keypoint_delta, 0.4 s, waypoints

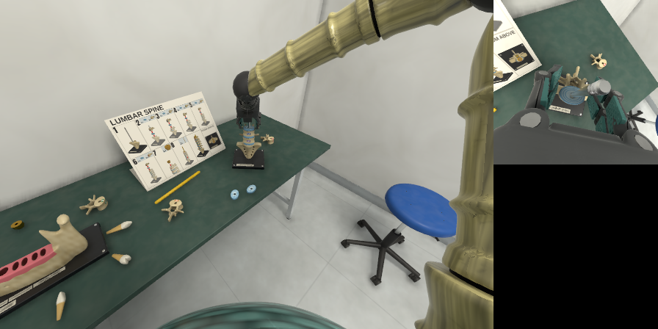R 9 367 712, 4 80 59, 100 0 -6, 57. Base. Head -6 40. Camera 573, 0 65 76, 100 0 0

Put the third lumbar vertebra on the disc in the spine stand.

R500498496491501501509500500 B500500500
